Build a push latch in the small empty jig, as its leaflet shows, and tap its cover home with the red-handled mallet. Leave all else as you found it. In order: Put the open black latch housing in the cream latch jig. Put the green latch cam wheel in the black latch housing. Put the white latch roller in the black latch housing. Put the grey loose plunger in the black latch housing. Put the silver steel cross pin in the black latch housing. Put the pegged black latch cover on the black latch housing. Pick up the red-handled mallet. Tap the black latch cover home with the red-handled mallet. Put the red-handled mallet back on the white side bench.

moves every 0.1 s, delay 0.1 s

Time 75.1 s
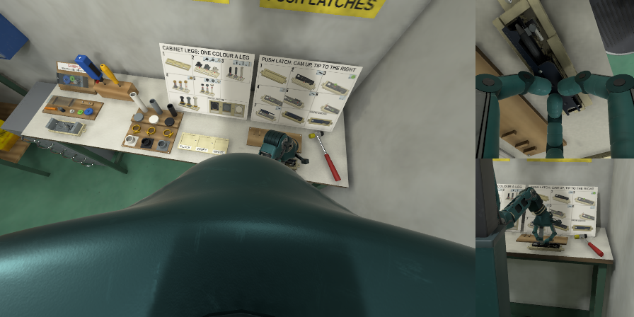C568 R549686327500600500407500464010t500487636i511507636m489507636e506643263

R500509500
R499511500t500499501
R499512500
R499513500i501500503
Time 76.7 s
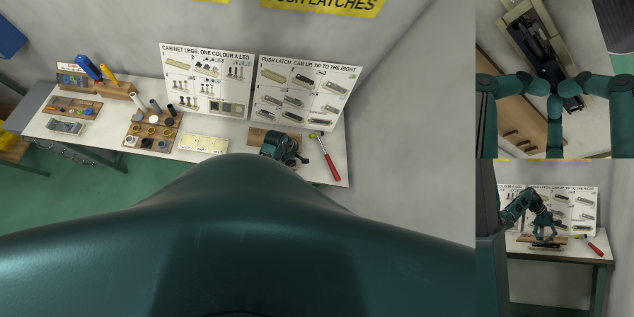C568 R549686327500600500407500464010t500485634i511506633m489506634e506643263

R552487511500503501500t500495500
R557493513500504500500
R558497514500504500500
R557500513500504499500
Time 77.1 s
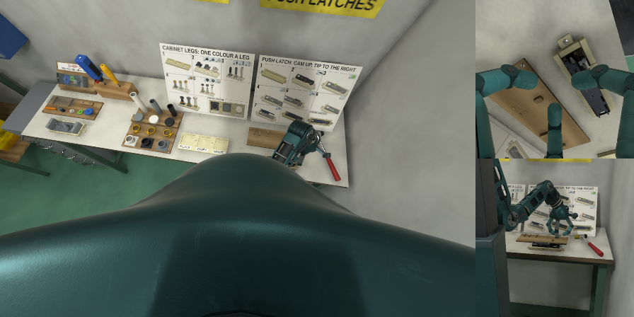C568 R570679332499600500405499468042t500470637i526515636m475514637e517639275

R556502513500504499500
R550505511500504499500
R544506510500504499500
R532508508
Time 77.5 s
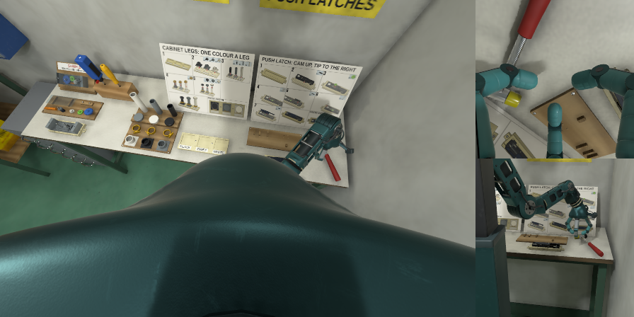C568 R593680337499600499404499473043t500470637i526515636m475515637e532631285

R521509506501501499500
R510507503
R503503501
hold
